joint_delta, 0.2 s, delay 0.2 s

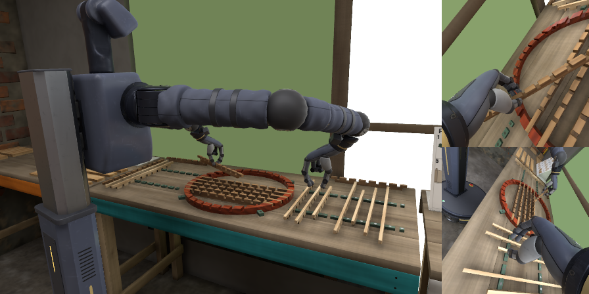R joints 87 76 -101 68 131 -84 -105, 450 -499 915, 0 0 -100, 0 100 0, 24, tips 15 27 124, 23 67 126, 6 67 126, -10 40 66, -21 39 59. L joints 71 29 -88 95 43 -61 57, 585 44 864, -1 -2 -100, -95 32 0, 7, tips 15 -36 124, 24 -58 125, 6 -58 125, -9 -40 60, -20 -38 54. Torso joints 690. Base. Camera -452 -877 1269, 74 63 -23, 64 -77 -4

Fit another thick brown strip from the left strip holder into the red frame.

R500500500500501500500501t500500500i500500500m500500500r500500499l501500499 L498250518258426365695493t502483494i498509497m500508496r500500500l501500500 B500500500
